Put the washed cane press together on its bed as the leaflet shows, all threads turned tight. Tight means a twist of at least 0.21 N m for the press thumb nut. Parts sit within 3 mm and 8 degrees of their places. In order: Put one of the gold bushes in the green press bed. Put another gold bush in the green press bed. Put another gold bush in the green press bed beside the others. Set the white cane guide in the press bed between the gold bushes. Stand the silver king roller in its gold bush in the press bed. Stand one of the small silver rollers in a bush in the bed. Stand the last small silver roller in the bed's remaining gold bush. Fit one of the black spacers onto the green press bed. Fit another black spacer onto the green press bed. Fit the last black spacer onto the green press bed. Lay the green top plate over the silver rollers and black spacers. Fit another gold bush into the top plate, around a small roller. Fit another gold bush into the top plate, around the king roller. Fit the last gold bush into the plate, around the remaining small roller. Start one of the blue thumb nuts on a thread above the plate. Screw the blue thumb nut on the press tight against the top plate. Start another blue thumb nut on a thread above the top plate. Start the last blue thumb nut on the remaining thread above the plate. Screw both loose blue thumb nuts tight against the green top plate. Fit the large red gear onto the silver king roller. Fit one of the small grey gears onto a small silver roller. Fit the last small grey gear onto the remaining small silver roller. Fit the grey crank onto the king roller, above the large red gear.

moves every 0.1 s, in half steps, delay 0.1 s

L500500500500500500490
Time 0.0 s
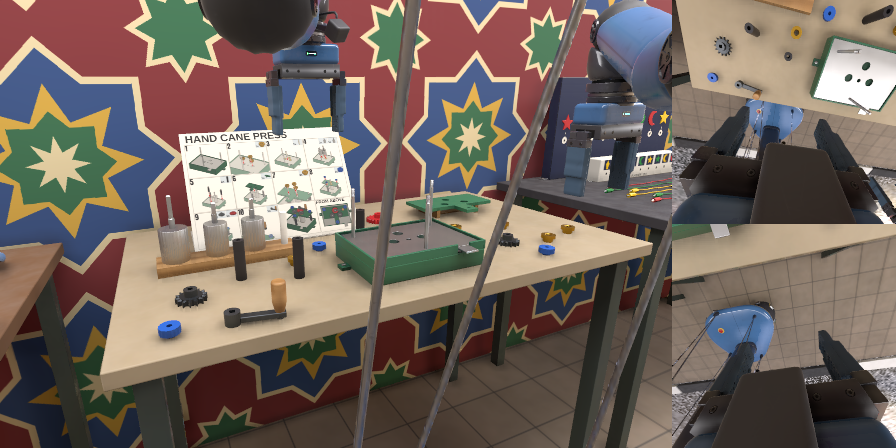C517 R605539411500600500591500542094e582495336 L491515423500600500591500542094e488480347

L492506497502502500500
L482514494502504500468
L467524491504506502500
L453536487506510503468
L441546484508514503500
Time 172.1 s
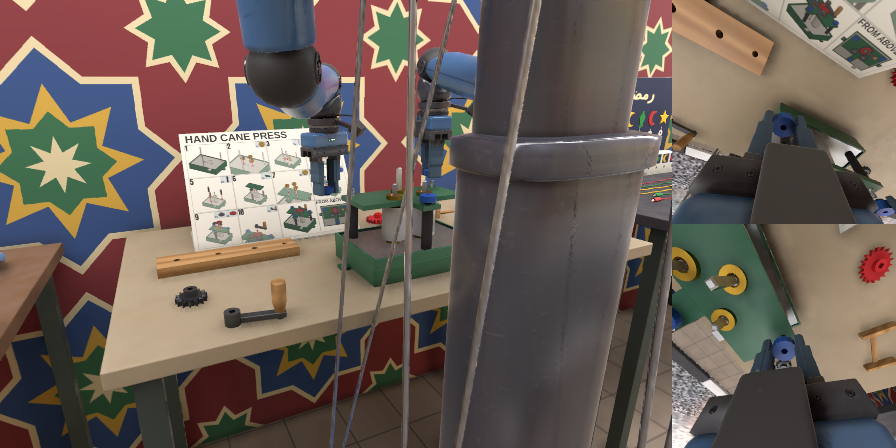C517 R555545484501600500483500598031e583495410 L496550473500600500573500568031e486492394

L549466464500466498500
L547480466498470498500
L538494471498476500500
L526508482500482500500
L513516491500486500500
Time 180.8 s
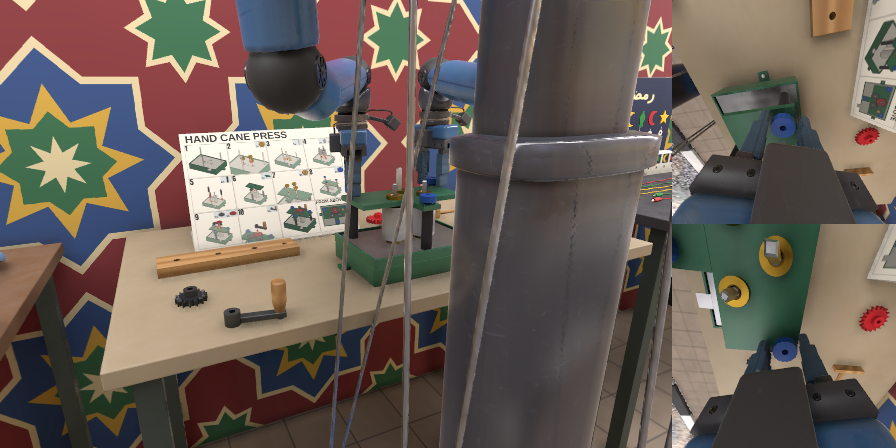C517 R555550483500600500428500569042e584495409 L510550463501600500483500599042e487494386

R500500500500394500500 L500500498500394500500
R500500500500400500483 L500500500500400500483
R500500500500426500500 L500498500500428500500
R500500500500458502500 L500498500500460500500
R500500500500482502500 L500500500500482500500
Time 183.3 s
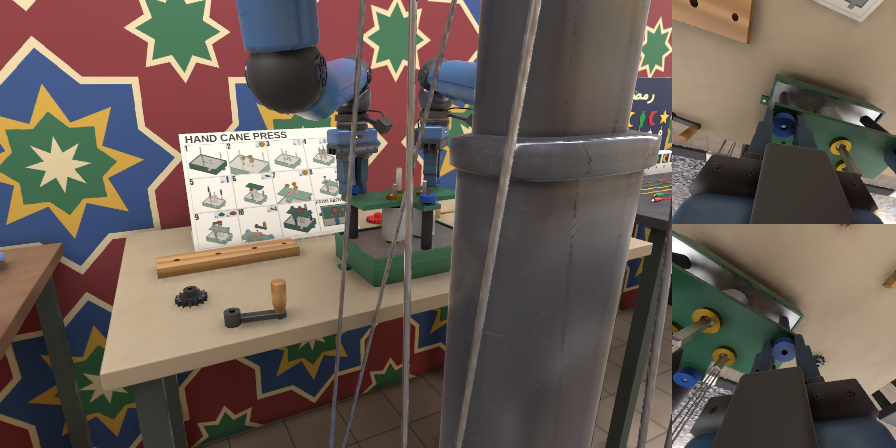C517 R555550484500600500549500587031e584495409 L510550463500600499591500541031e488494387

R500500498500610500500 L500500500500610498500
R500500498500608500500 L500500500500610498500
R500500498498608500500 L500500500500608500500
R500500498500610500500 L500500500500608500500
R500500498500610500500 L500500500500610500500
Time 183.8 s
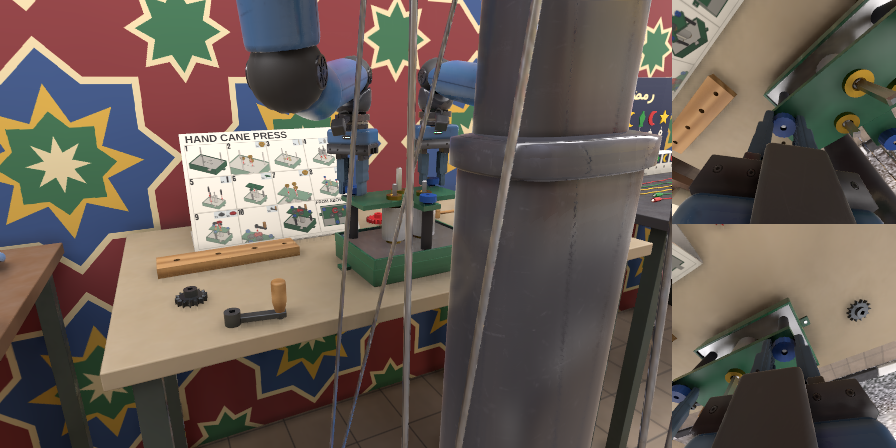C517 R555550484500600500600500503031e584495409 L510550463500600500582500443031e488494387

R500500498500608500500 L500500500500610500500
R500500498500608500500 L500500500500608500500
R500500498500608502500 L500500500500608500500
R500500498500610502500 L500500500500610500500
R500500498500610500500 L500500500500608500500
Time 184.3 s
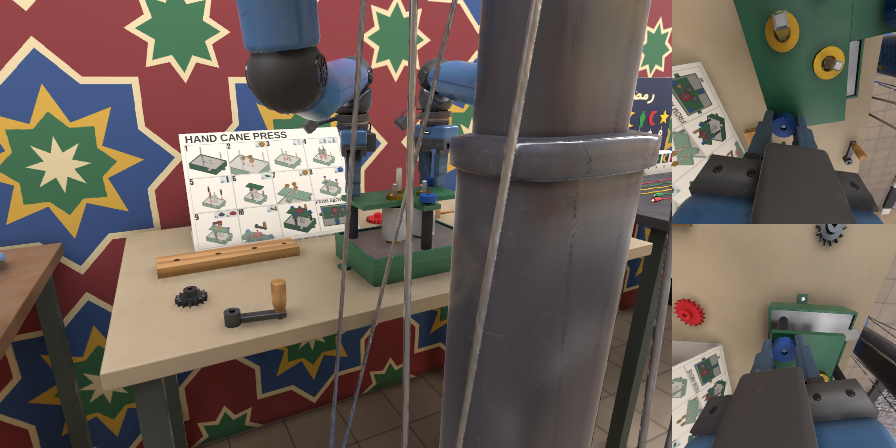C517 R556550484500600500554500416031e584495409 L510550463499600500493500400031e488494387

R500500498500608500500 L500500500498608500500
R500500498500608500500 L500500500500610500500
R500500498500608500500 L500500500500608500500
R500500498500608500500 L500500500500608500500
R500500498500602500511 L500500500500602500511
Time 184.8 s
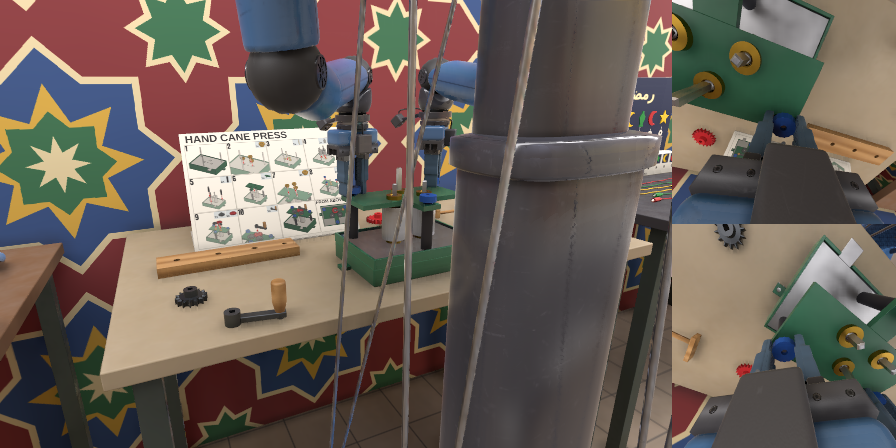C517 R556550483500600500455500411031e584495409 L510550463500600500411500455031e488494386

R500500498500562500500 L500500500500562500500
L500500500500518500500
R500500500500498500500 L500500500500498500500
R500498500500488500500 L500500500500488500500
R500498500500452500500 L500500500500452500500
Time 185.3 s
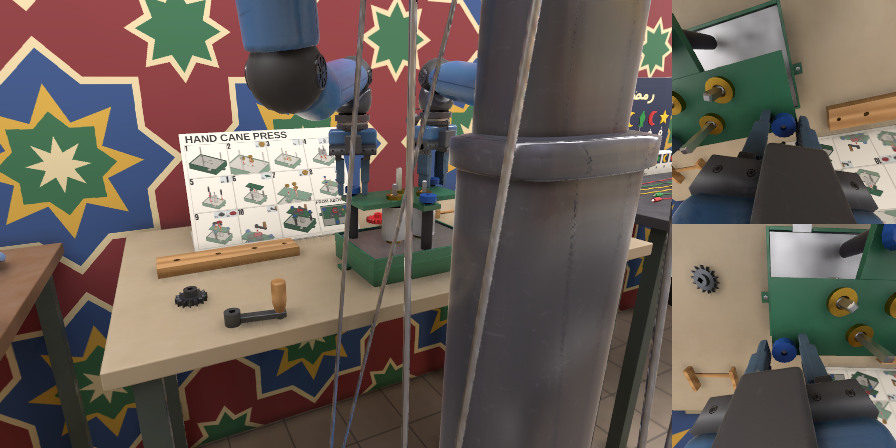C517 R556550483500600500419500441042e584495409 L510550463500600500400500500042e488494386

R500500500500414500500 L500500500500414500500
R500500500500396500500 L500500500500398500500
R500500500500394500500 L500500500500394500500
R500498500500394500500 L500500498500394500500
R500498500500394500500 L500500498500394500500
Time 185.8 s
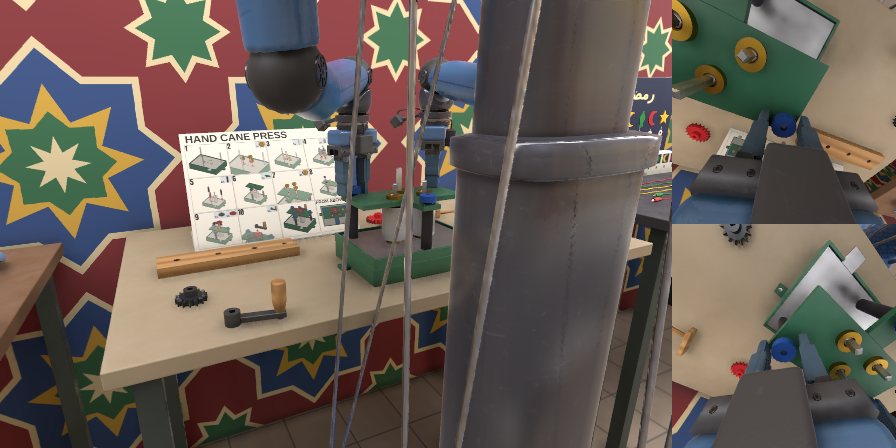C517 R556550483500600500482500402042e584495409 L510550463500600500427500432042e488494387

R500500500500394500500 L500500500500394500500
R500500500500394500500 L500498500500394500500
R500500500500394500500 L500498500500394500500
R500500500500394500500 L500500500500394500500
R500500500500394500500 L500500500500394500500
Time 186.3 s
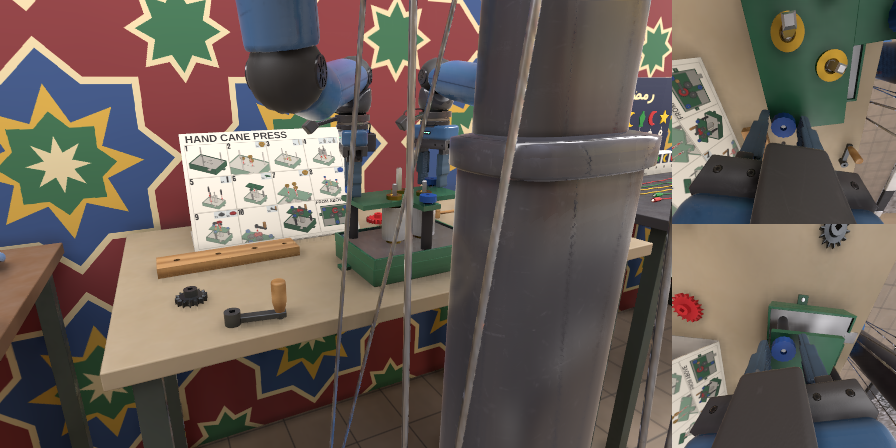C517 R556550483500600500573500432042e584495409 L510550463500600500518500402042e488494387

R500500500500394500500 L500500500500394500500
R500500500498394500500 L500500500498394500500
R500498500498394500500 L500500500500394500500
R500498500500394500500 L500500500500394500500
R500500500500394500500 L500500498500394500500
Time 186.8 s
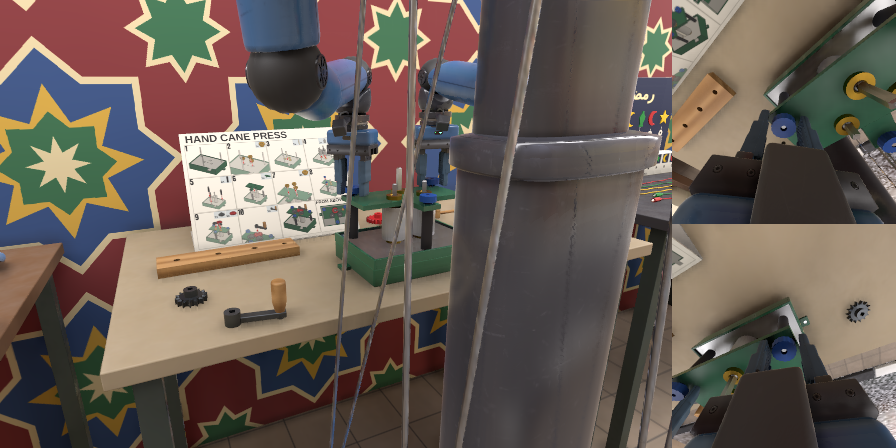C517 R556550483500600499597500526042e584495409 L510550463500600500593500463042e488494387

R500500498500394500500 L500498500500394500500
R500500500500396500500 L500498500500396500500
R500500500500394500500 L500500500500394500500
R500498500500394500500 L500500500500394500500
R500498500500394500500 L500500500500394500500
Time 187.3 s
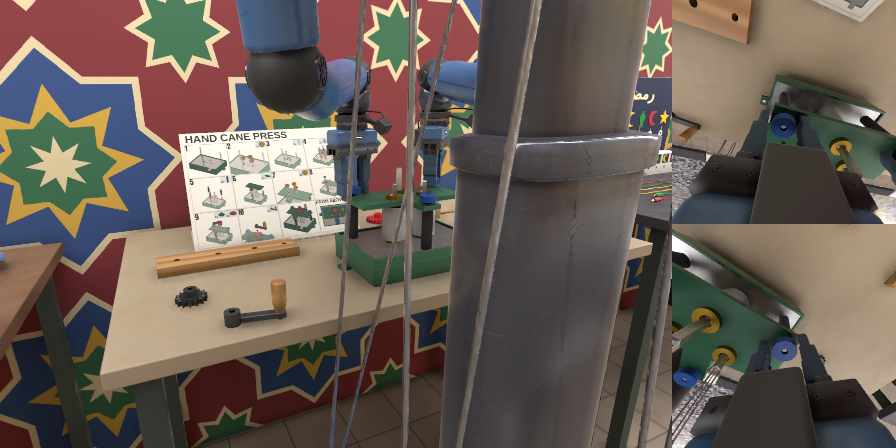C517 R556550483500600500530500595042e584495409 L510550463500600500581500559042e488494387

R500500500500394500500 L500500500500394500500
R500500500500394500500 L500500500500394500500
R500500500500394500500 L500498500500394500500
R500500500500394500500 L500498498500394500500
R500500500500394500500 L500500498500394500500
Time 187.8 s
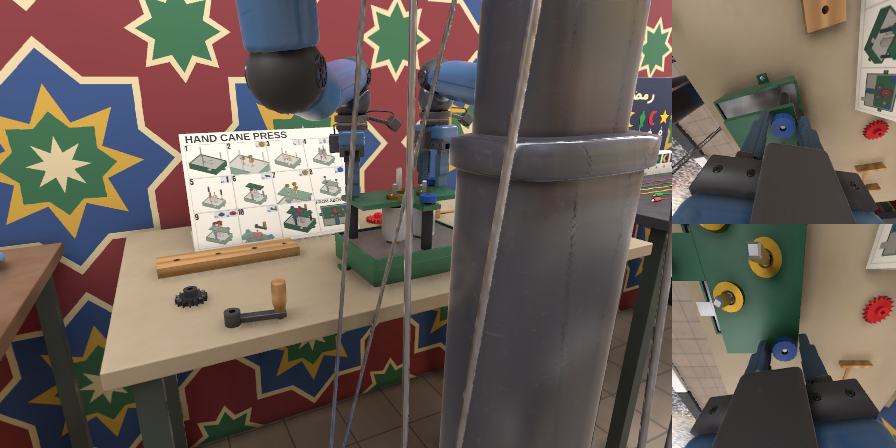C517 R556550483500600500435500576042e584495409 L510550463501600500493500600042e488494387

R500500500500394500500 L500500500500394500500
R500500498500400500483 L500500500500400502483
R500498498500428500500 L500500500500428502500
R500498500500458500500 L500500500500458500500
R500500500500482500500 L500498500502482500500
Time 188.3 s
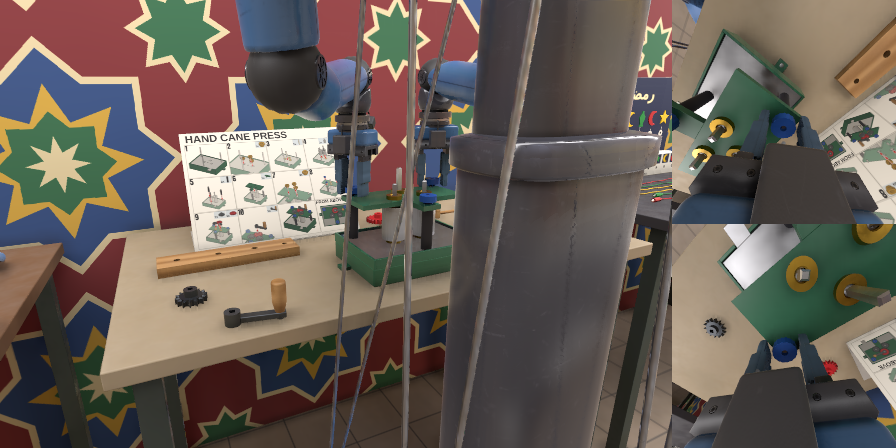C517 R556550483500600500400500496042e584495409 L510550463500600500418500557042e488494386

hold
L500498500500500500500
hold
R500500500500500502490
L500498500500500500490
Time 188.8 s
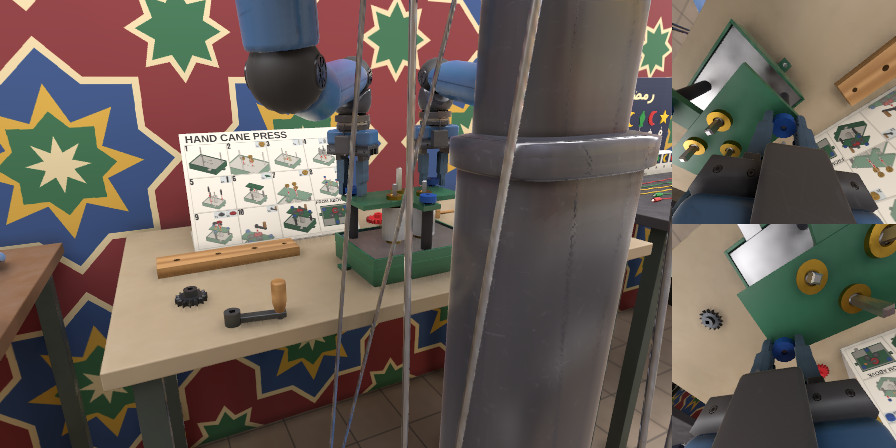C517 R555550483500600500401500488031e584495409 L510550463500600501413500550031e487494386

R500500500500500500500
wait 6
R500500500500546500500 L500498500500546500500
R500500500500592500500 L500498500500592500500
R500500500500606500500 L500498500500606500500
R500500500500608500500 L500498500500608500500
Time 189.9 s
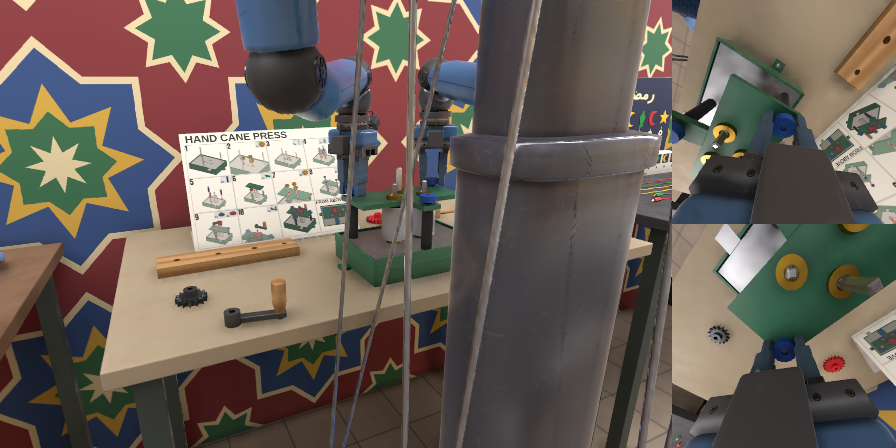C517 R555550483500600500402500522031e584495409 L510550463500600501435500576031e487494386

R502500500500608500500 L500498500500608500500
R502500500500608500500 L500498500500608500500
R502500500500610500500 L500498500500610500500
R502500500500610500500 L500498500500608500500
R502500498500610500500 L500498500500608500500
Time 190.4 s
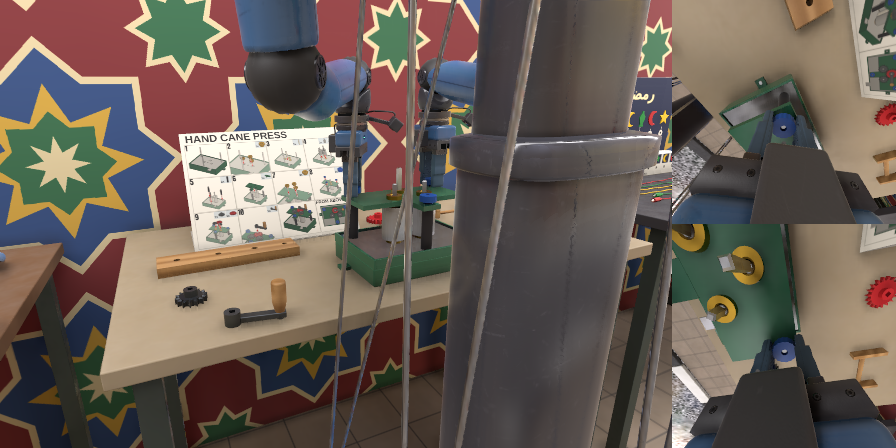C517 R555550483500600500469500595031e584495409 L510550463501600500532500595031e487494386

R502500498500608500500 L500498500500610500500
R502500498500608500500 L500498500500610500500
R502500498500608498500 L500498500500608500500
R502500498500610498500 L500498500500608500500
R502500496500610500500 L500498500500610500500
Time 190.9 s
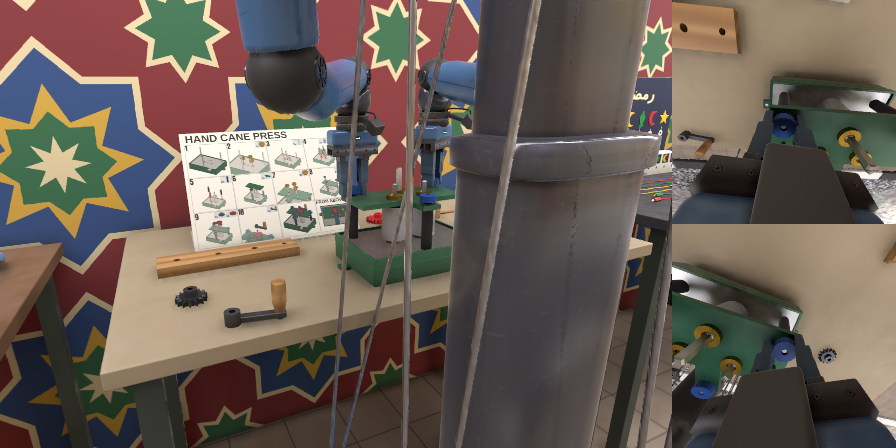C517 R555550484500600500565500576031e584495409 L510550463501600500598499521031e488494387

R502500496500608500500 L500498500500610500500
R502500496500608500500 L500498500500608500500
R500500496500610500500 L500498500500608500500
R500500496498608500500 L500498500500608500500
R500500496498608500500 L500498500500610500500
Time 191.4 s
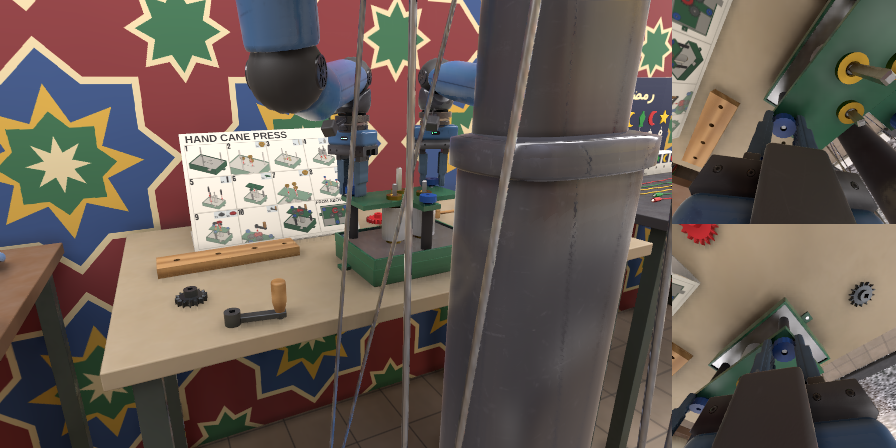C517 R555550484500600500598500482031e584495409 L510550463500600499568500427031e488494387

R500500496500608500500 L500498500500608500500
R500500496500610500500 L500498500500608500500
R498500496500610500500 L500498500500610500500
R498500498500608500500 L500498500500610500500
R498500498500608500500 L500498500500608500500
